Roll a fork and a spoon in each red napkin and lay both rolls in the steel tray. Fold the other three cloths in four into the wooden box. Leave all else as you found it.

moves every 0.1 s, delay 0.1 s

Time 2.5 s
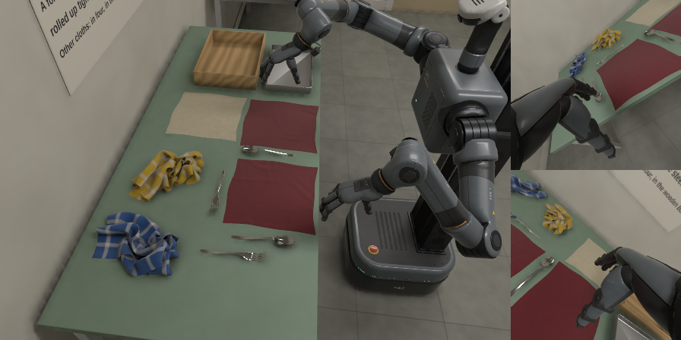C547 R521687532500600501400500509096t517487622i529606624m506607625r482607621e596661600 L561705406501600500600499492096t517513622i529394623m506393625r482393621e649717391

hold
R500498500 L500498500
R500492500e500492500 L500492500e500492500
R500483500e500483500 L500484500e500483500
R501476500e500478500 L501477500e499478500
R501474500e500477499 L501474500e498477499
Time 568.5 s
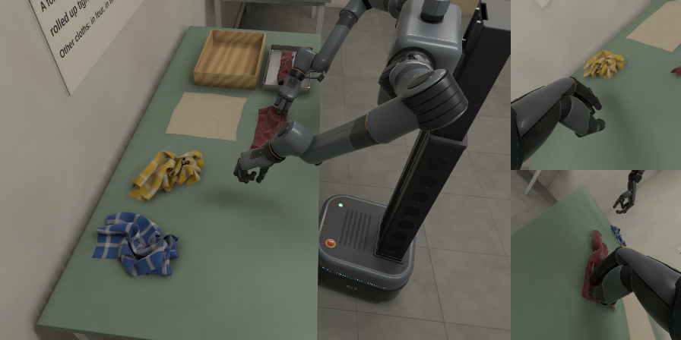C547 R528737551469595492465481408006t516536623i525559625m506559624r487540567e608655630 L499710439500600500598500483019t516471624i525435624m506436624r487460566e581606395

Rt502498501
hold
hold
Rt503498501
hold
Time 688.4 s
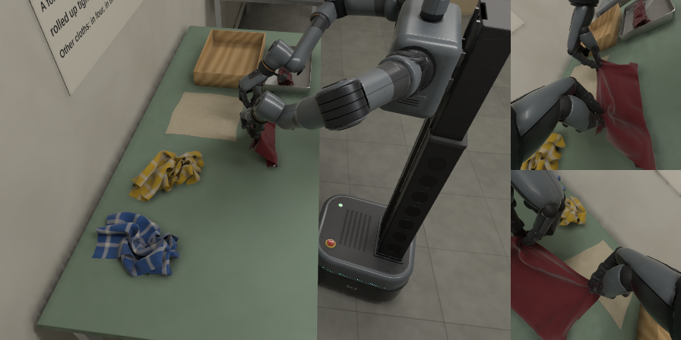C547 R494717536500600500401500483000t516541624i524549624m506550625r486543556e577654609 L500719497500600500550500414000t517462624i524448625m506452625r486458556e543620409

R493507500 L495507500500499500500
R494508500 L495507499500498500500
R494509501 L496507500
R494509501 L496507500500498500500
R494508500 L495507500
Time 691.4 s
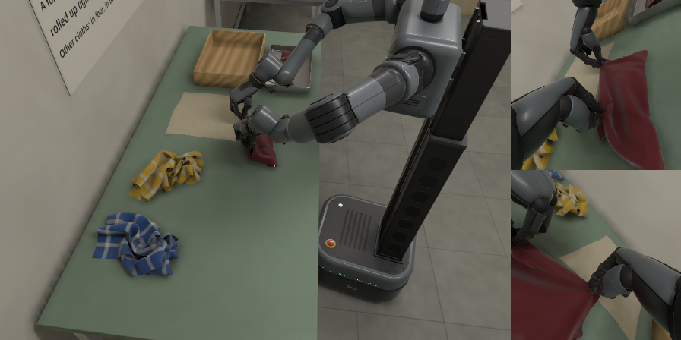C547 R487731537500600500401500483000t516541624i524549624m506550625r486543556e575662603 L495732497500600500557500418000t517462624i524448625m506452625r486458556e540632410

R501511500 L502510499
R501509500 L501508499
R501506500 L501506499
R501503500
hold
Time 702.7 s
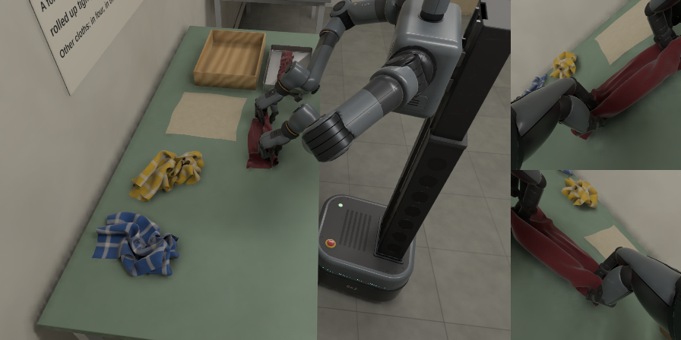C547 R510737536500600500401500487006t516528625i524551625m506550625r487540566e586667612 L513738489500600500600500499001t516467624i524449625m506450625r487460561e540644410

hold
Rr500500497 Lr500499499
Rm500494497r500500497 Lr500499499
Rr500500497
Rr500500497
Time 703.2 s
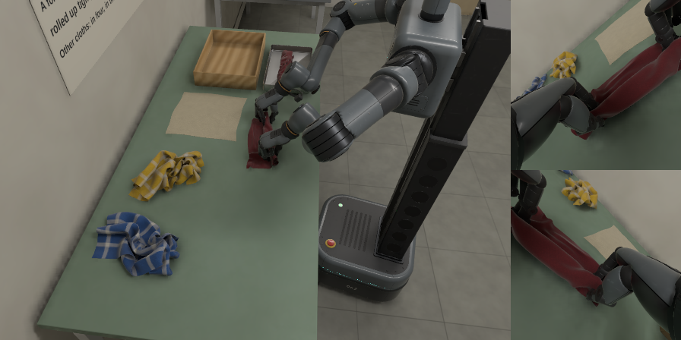C547 R510737536500600500401500487006t515528625i524551625m506550626r487540562e586667612 L513738489500600500600500499000t516467624i524449625m506450625r487458558e540644410

Rr500501497
hold
hold
R500498500t503516496i500495498m500493497r500501499 L500498500t502486496i499508497m500506497
R500494500t503517496 L500494500r500499499
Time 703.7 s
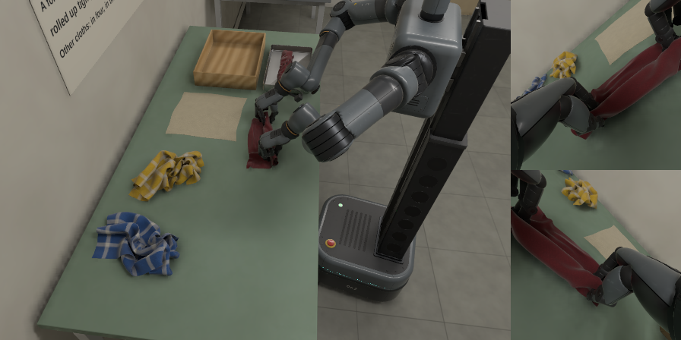C547 R510737536500600500401500487006t515528625i524551625m506550626r487541559e586667612 L513738489500600500600500499000t516467624i524449625m506450625r487458558e540644410

R500490500r500501498 L500490500
R500487501 L501487500
R501486501e497490503 L501486500r500500499
R501486500 L500486500
R501487500 L501486500
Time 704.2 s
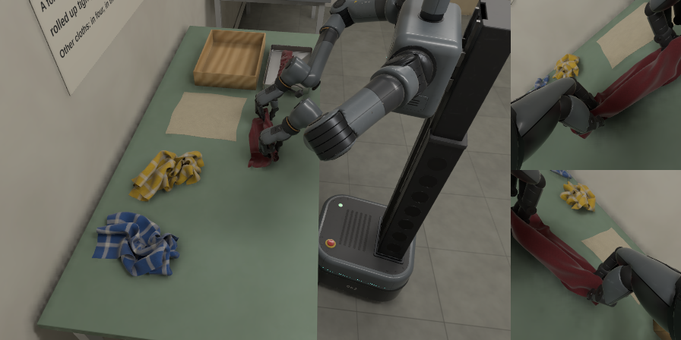C547 R511731536499600500401499487005t515528625i524550625m506550626r486543556e585663614 L514732489500600500600500499000t516466624i524448625m506451625r486457557e541640408

R502487500 L501487500
R502487500 L502487501
R502486500 L502487501
R502487500e500496502 L503487504500501500500e509510492
R502489500e499493502 L502488502e518529485
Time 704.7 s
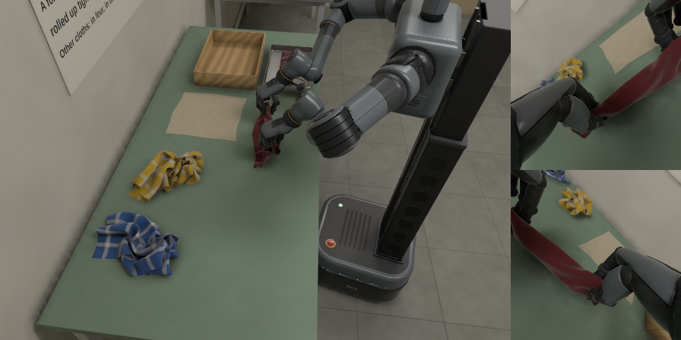C547 R511724536499600500401499487005t515528625i524550625m506550626r486543556e585660615 L514725490500600500600500498000t517466624i524448625m506451625r486457556e544639406

R502490500 L505490505500502500500e523544485
R502490499t502515497m500494497 L505491510500504501500e527560491
R501491499t502512497i500497499m500495497r500500501 L501490502500500501500e539569493
R501490500t502511498m500496498r500499502 L497489491500497501500e545561496
R502488500r500499503 L498488490499497501500e539550503
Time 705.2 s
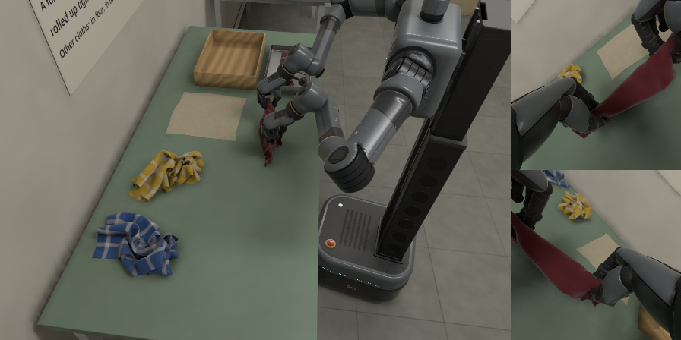C547 R512720536500600500401500487004t515529625i524550625m506549626r486543557e585658616 L516720493501600500600500495000t517466624i524448625m506451625r486457556e556663401

R503487499r500499503 L501487497e532548512
R503487500 L501486500e532550521
R502489501 L501488500e530544524
R501491501 L501491499e522532522
R501494500 L501495500500499500500e513519515
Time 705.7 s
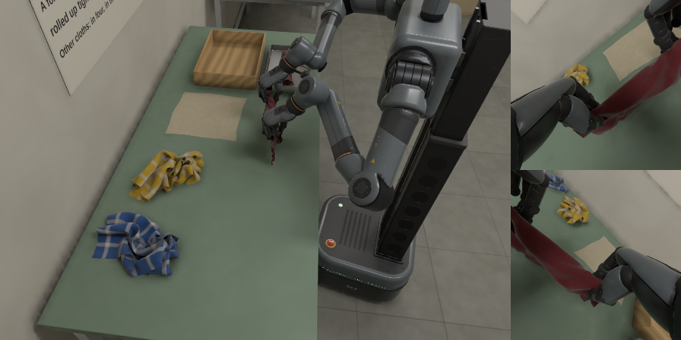C547 R513713536500600500401499487004t515529625i524551625m506550626r487541560e585654617 L516713490500600500600500498000t517466624i524449625m506451625r486457556e577692411

Le505508506
L500499500
hold
Rr500500501
hold
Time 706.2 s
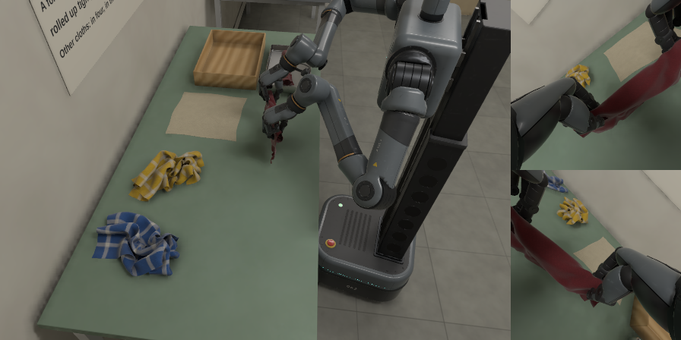C547 R513712536500600500401500487004t515529625i524551625m506550626r487541560e585653618 L516712490500600500600500499000t517466624i524449625m506451625r486457556e578694413

hold
L500500500
hold
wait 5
R498497500 L498497500
R495494500 L496495500
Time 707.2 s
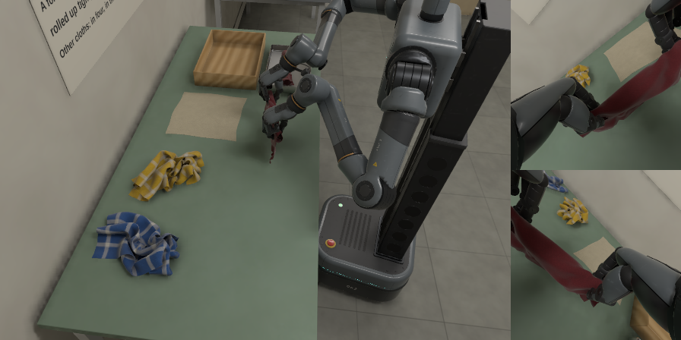C547 R513711536500600500401500487004t515529625i524551625m506550626r487541561e585653617 L516711490500600500600500499000t517466624i524449625m506451625r486457556e578694413

R493491500 L493492501
R491489501 L491489501
R490488501 L490488501
R490488501 L490488501
R490488501 L491488501
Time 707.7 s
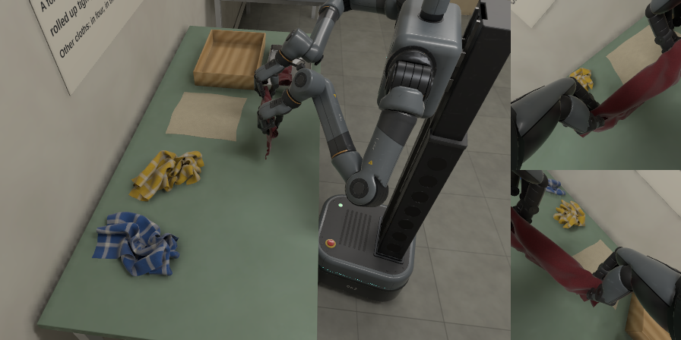C547 R508706537500600500401500487004t515529625i524551625m506550626r487541561e583650616 L511706490500600500600500499000t517466624i524449625m506451625r486457556e573694415

R491488501 L491488501
R493491501 L493491501
R494493501 L495493501
R497496500 L497496500
hold
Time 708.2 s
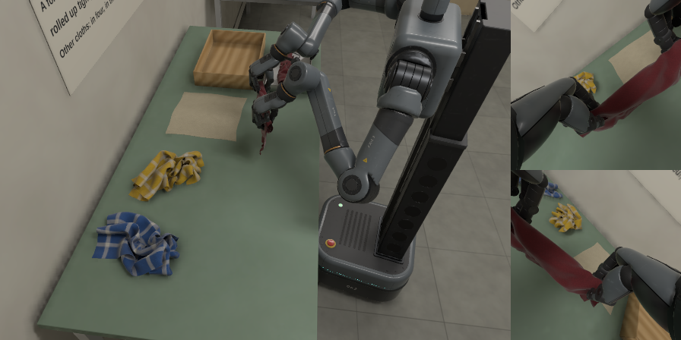C547 R505702537500600500401500487004t515529625i524551625m506550626r487541561e581648616 L507702491500600500600500499000t517466624i524449625m506451625r486457556e569694418

hold
hold
hold
B500500505
B500500513
B500500523
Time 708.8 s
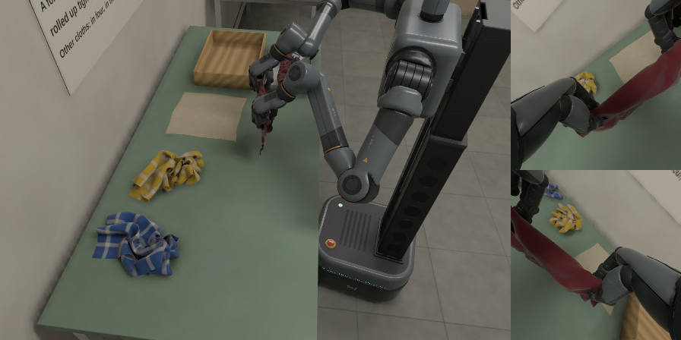C547 R504702535500600500401500486004t515529625i524551625m506550626r487541561e580648615 L508702489500600500600500500000t517466624i524449625m506451625r486457556e570694417

L500500498 B500500531
B500500539
R500500499 B500500546
R500499499 B500500553
R500499499 B500500559
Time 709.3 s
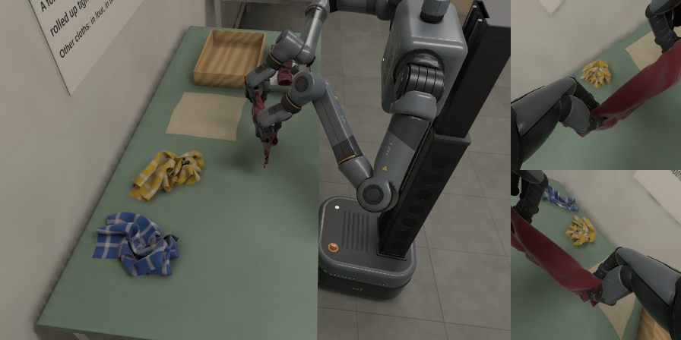C547 R501702515500600500404500471004t515529625i524551625m506550626r487541561e563648605 L511702470500600500599500516000t517466624i524449625m506451625r486457556e584694408

B500500565
R500500499 L501500499 B500500570
B500500574
B500500578
B500500581
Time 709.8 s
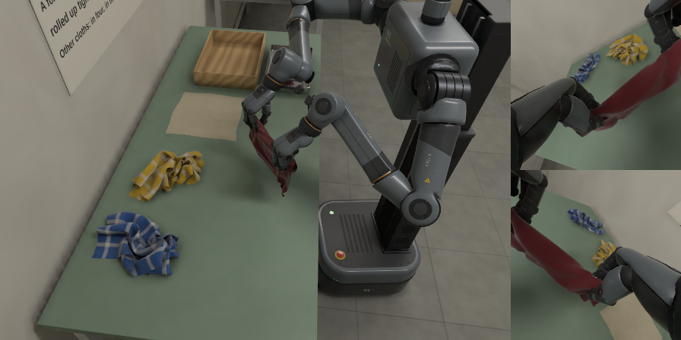C547 R503702480500600500415500447004t515529625i524551625m506550626r487541561e539648583 L525702439500600500591500541000t517466624i524449625m506451625r486457556e611694399

B500500583
B500500584
L501499500 B500500584
R501499500 B500500583
B500500581
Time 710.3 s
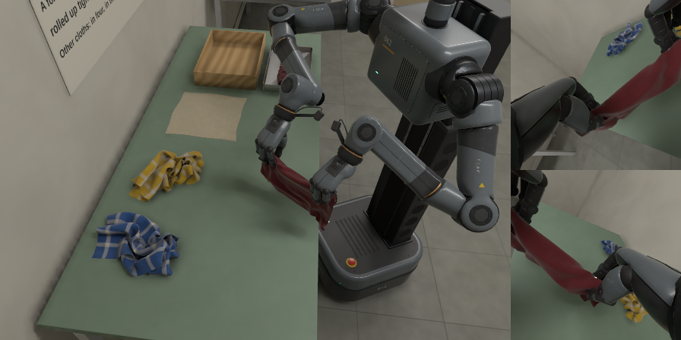C547 R516702441500600500436500423004t515529625i524551625m506550626r487541561e519648551 L550702409500600500574500567000t517466624i524449625m506451625r486457556e645694398

B500500578
B500500574
B500500570
B500500565
B500500559
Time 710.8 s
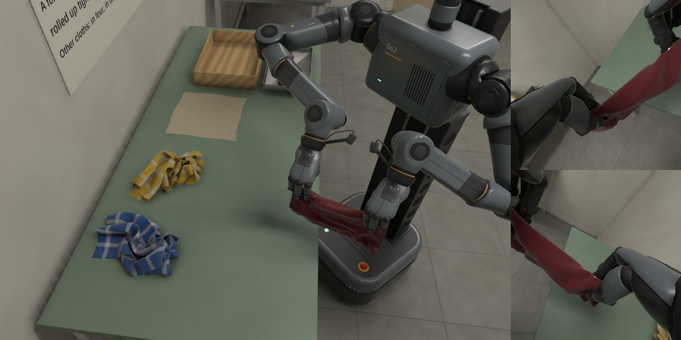C547 R538702412500600500459500409004t516529625i524551625m506550626r487541561e510648518 L579702390500600500553500585000t517466624i524449625m506451625r486457556e673694405

R499500501 B500500551
B500500544
L499500501 B500500536
B501500529
L499499500 B501500521
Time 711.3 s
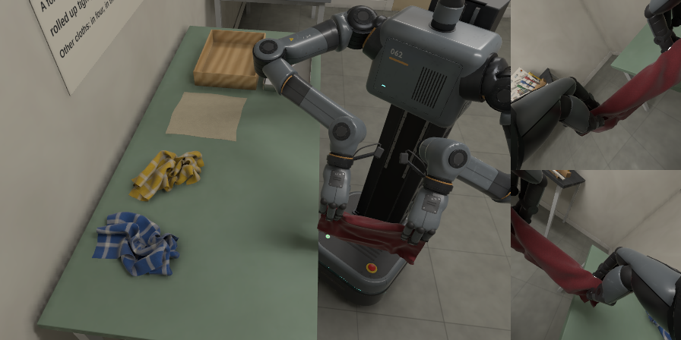C547 R553702399500600500473500404004t516529625i524551625m506550626r487541561e510648501 L596702384500600500540500592000t517465624i524449625m506451625r486457556e686694412

R499500501 B500500512
L499500501 B498500504
B491500500
L500499501 B479500499
B466500499
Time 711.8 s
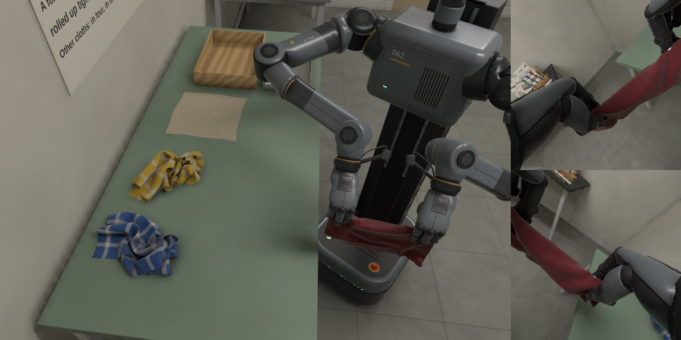C547 R557702398500600500477500403004t516529625i524551625m506550626r487541561e511648497 L601702384500600501537499593000t517465624i524449625m506451625r486457556e691694415

B455500499
B447500499
R501498502 B441500499
B437500499
B437500500
